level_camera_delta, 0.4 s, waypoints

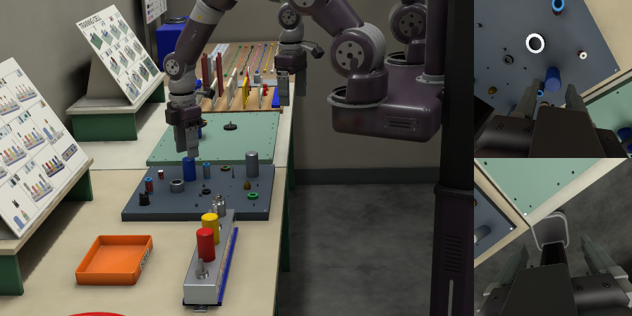R 127 493 1788, 0 100 0, 51 0 86, 94. L -160 566 1599, 0 100 0, -55 0 83, 49. Base. Camera 648, -2 35 94, 100 6 0

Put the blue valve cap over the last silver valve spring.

R500500500 L501534501500499500500 B500500500
